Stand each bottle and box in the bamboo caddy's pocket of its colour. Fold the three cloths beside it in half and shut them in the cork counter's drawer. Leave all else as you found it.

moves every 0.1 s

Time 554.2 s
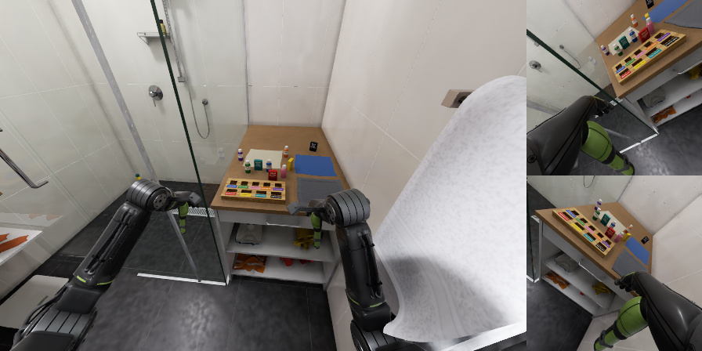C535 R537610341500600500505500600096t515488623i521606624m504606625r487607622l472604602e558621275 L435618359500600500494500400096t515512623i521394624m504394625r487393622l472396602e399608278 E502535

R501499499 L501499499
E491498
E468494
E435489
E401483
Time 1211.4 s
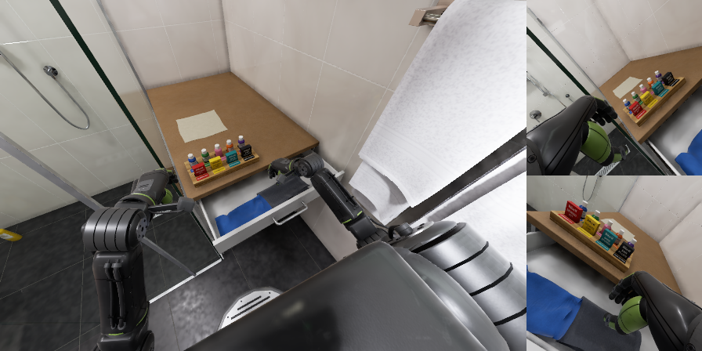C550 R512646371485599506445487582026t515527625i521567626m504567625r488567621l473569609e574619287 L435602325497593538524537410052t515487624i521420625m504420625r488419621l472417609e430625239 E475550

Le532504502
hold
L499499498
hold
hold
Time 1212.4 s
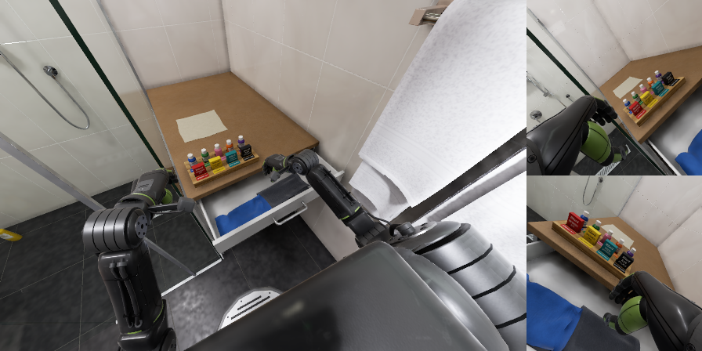C550 R504637370485598509444484581026t515527625i521567626m504567625r488567621l473569609e574617291 L435602325497593538524537410052t515487624i521420625m504420625r488419621l472417609e438626239 E475550

R463456486504499502500e499485527
R462453480505500502500e500481530
R465454475506501502500e500479531
R470456471506502503500e501477530
R477461469506503505500e502475527
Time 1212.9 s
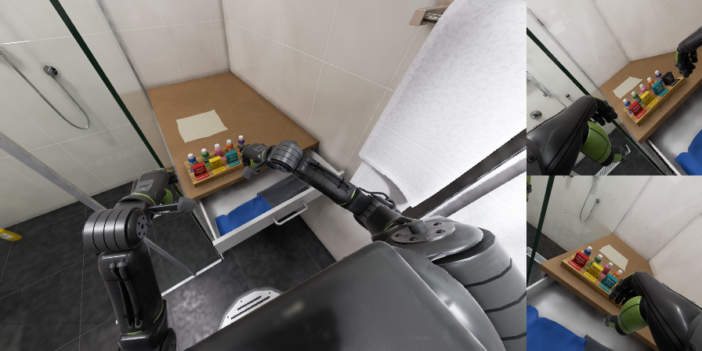C550 R486613359481596520447473580025t515527625i521567626m504567625r488567621l473569609e574607307 L435602325497593538524537410052t515487624i521420625m504420625r488419621l472417609e438626239 E475550

R484467470505503505500e504475524
R489475472504503505500e503478520
R494481477503503505500e503481515
R497486483502502504500e503486510
R498491489501501503500e502491506
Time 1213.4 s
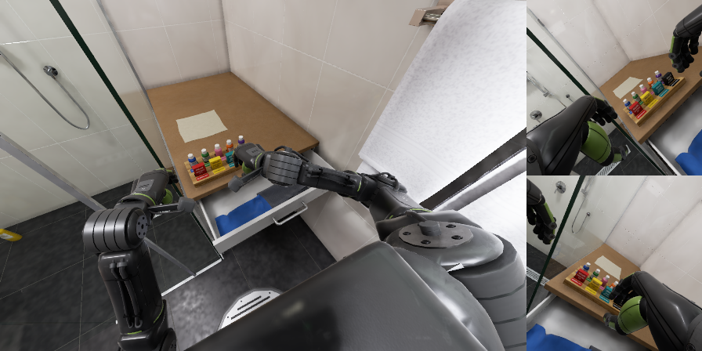C550 R481602347474592528454463580025t515527625i521567626m504567625r488567621l473569609e576596316 L435602325497592538524538410052t515487624i521420625m504420625r488419621l472417609e438626239 E475550

hold
hold
R500499499
hold
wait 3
R498499502
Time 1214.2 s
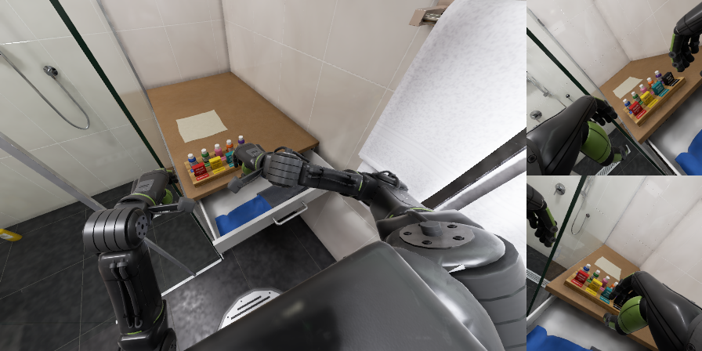C550 R481602347474592528454462580025t515527625i521567626m504567625r488567621l473569609e576595317 L435602325497593538524538410052t515487624i521420625m504420625r488419621l472417609e438626239 E475550

R496498507500501500500
R494497514501502500500
R491497520501502499500e487503504
R489497526501503499500e482505505
R488496530501503499500e480504506
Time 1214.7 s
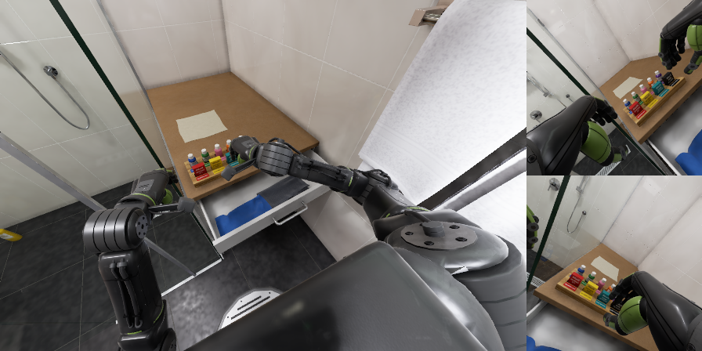C550 R477601356476592529456462582025t515527625i521567626m504567625r488567621l473569609e571596319 L435602325497593538524537410052t515487624i521420625m504420625r488419621l472417609e438626239 E475550

R486495535501504499500e477503507
R485495538500504499500e473502507
R484496539499504499500e471501507
R483497539499504499500e468500506
R482498537498503499500e466498506
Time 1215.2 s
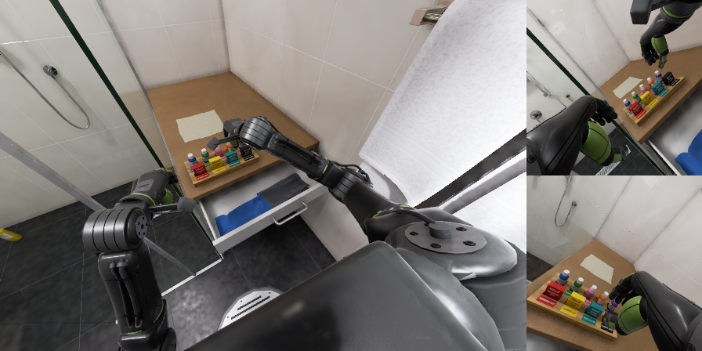C550 R470600378480593530461465585025t515527625i521567626m504567625r488567621l473569609e556597323 L435602325497593538524538410052t515487624i521420625m504420625r488419621l472417609e438626239 E475550

R482500535497503498500e465496506
R481502533496502498500e464495505
R480504528496501498500e463494503
R480506523495500498500e464492502
R479508518494499498500e465490501
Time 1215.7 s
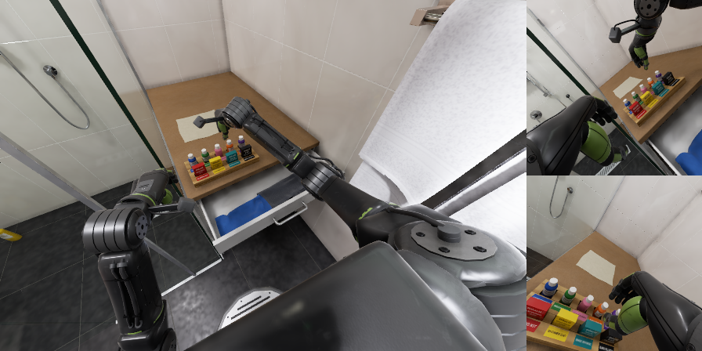C550 R460602395484596521462474589025t515527625i521567626m504567625r488567621l473569609e537593326 L435602325497593538524538410052t515487624i521420625m504420625r488419621l472417609e439626239 E475550

R479510513494498497500e467490500
R479510508495498497500e469490498
R480510503495497498500e472490498
R481509500495497498500e476489497
R484510498495497498500e478490497
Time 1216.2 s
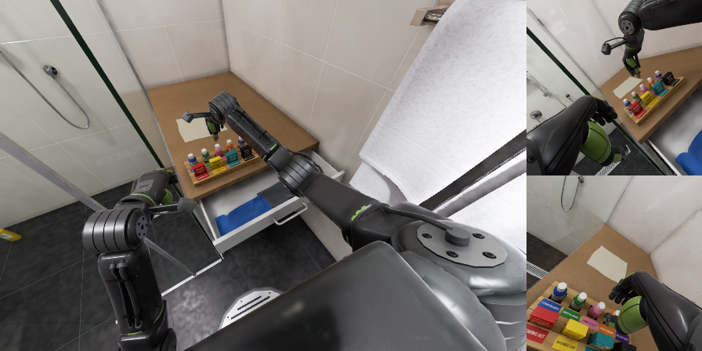C550 R450608399488599510458486589025t515527625i521567626m504567625r488567621l473569609e521588325 L435602325497592538524538410052t515487624i521420625m504420625r488419621l472417609e439626239 E475550

R486508496496497498500e482492496
R489507495497498498500
R492504496498498499500
R496501497
R499500498
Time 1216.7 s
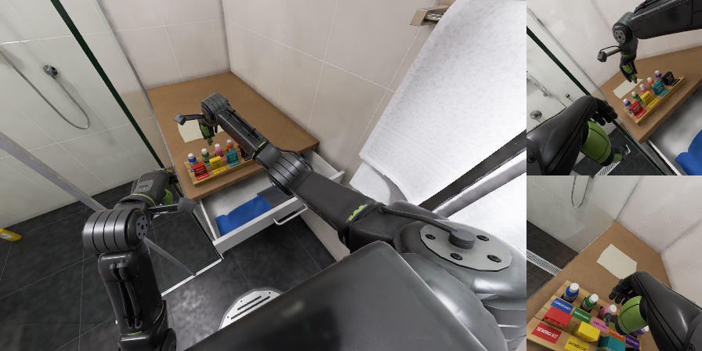C550 R443612398490600503453493588025t515527625i521567626m504567625r488567621l473569609e515584324 L435602325497593538524538410052t515487624i521420625m504420625r488419621l472417609e439626239 E475550

hold
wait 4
R502498499
hold
hold
R501499498
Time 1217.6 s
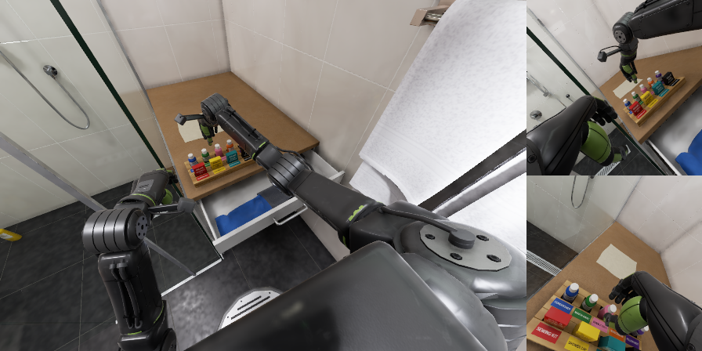C550 R443612397490599503453493588025t515527625i521567626m504567625r488567621l473569609e515585324 L435602325497593538524538410052t515487624i521420625m504420625r488419621l472417609e439626239 E475550

hold
R501499499 B501498498
B504488491
B507474479
L505499503500500500500 B511460469
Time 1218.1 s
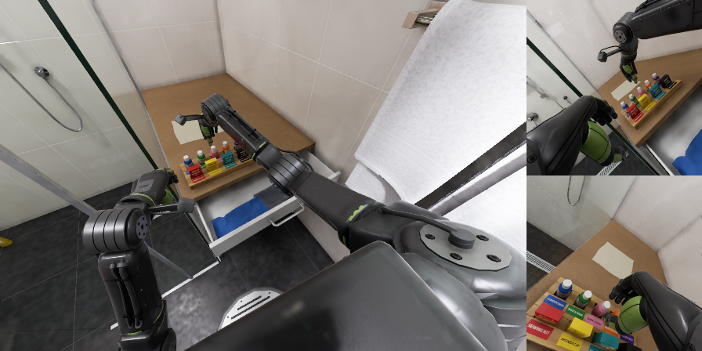C549 R444612398491600503453493588025t515527625i521567626m504567625r488567621l473569609e518585326 L436602325497592538524538411052t515487624i521420625m504420625r488419621l472417609e442626241 E475550

B513453463
B513452463
B511458467
B508469476
B504484487
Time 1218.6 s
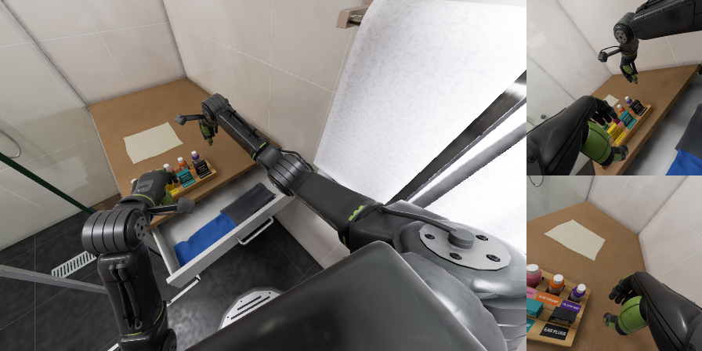C550 R443613396490599502453493588025t515527625i521567626m504567625r488567621l473569609e513585322 L435601324497593538524537410052t515487624i521420625m504420625r488419621l472417609e437626236 E475550

hold
hold
L498500499
hold
hold
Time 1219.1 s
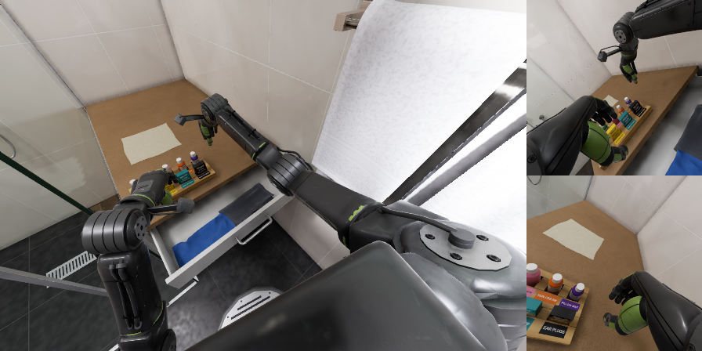C550 R444612398491600503453493588025t515527625i521567626m504567625r488567621l473569609e516585325 L435602325497592538524538411052t515487624i521420625m504420625r488419621l472417609e440626239 E475550

hold
hold
hold
hold
hold
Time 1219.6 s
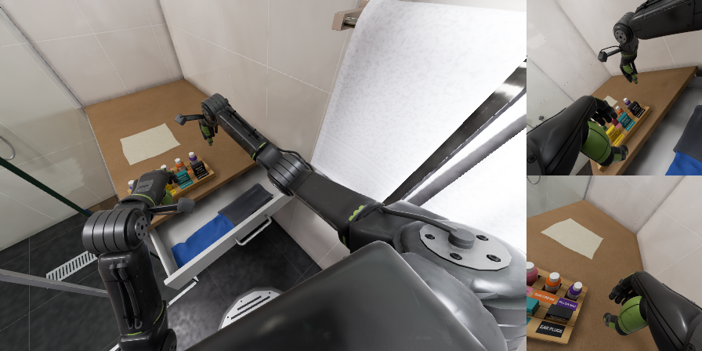C550 R444612397490599503453493588025t515527625i521567626m504567625r488567621l473569609e515585324 L435602325497592538524538411052t515487624i521420625m504420625r488419621l472417609e439626238 E475550

L500499500
L500500503
L499502508499501501500
L498503513498502501500
L497505518497502501500
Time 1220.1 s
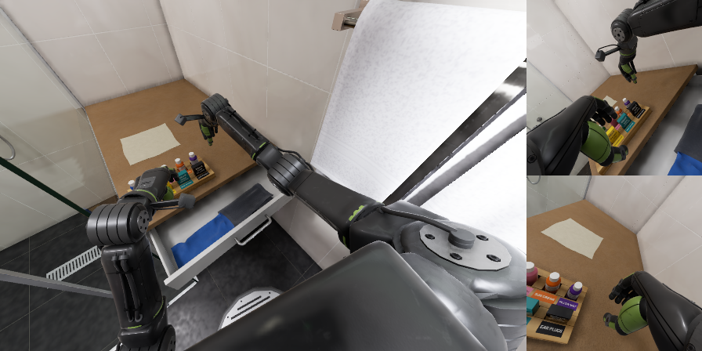C550 R444612397490599503453493588025t515527625i521567626m504567625r488567621l473569609e515585324 L435603328497593537522536409052t515487624i521420625m504420625r488419621l472417609e438625241 E475550

L495506522497502501500
L493507526497502502500e488492517
L492508529496503502500e485490519
L490509532496503501500e486487521
L487509533496502501500e487485523
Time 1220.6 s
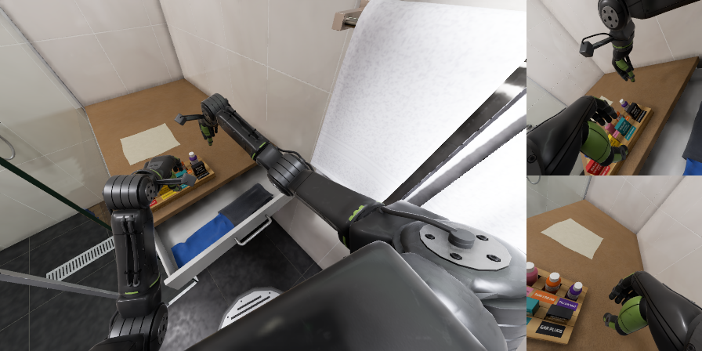C550 R444612397490599503453493588025t515527625i521567626m504567625r488567621l473569609e515585324 L431608344496595529517530406052t515487624i521420625m504420625r488419621l472417609e432620251 E475550

L485508534495502501500e486483524
L483508534495502500500e485481525
L480507533495501500500e485479524
L478505531496500499500e485477524
L478503529496500499500e486475523
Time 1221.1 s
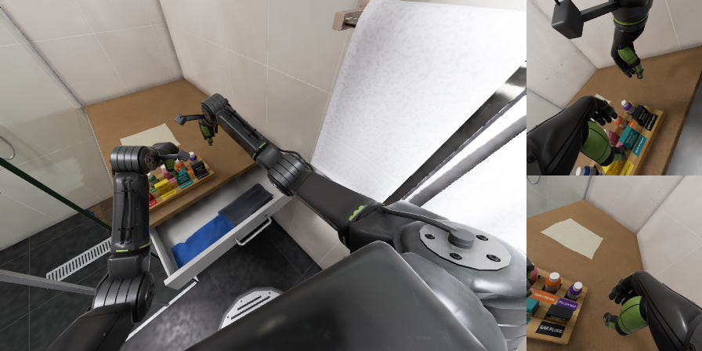C550 R444612397490599503453493588025t515527625i521567626m504567625r488567621l473569609e515585324 L422613362497598520514520403052t515487624i521420625m504420625r488419621l472417609e425609264 E475550

L477503526496500498500e487475521
L477501523497499498500e488474520
L478499520497498498500e489474518
L479498516497498498500e490474516
L480497513498498497500e491476514
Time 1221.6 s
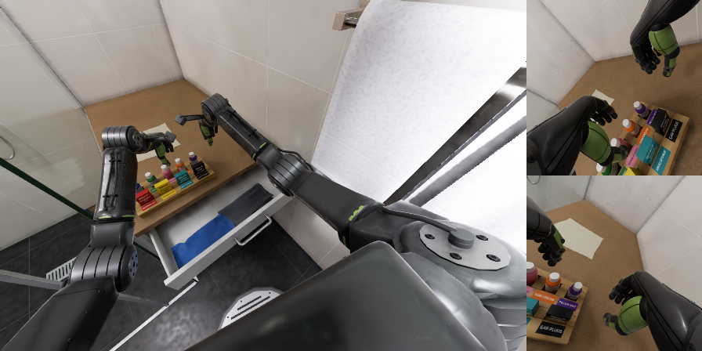C550 R444613397490599503453493588025t515527625i521567626m504567625r488567621l473569609e515585324 L410614375500599511516511402052t515487624i521420625m504420625r488419621l472417609e419595274 E475550

L482496511499498497500e492477512
L484496508499498498500
L487496505499498498500
L490497503499498498500
L493497502
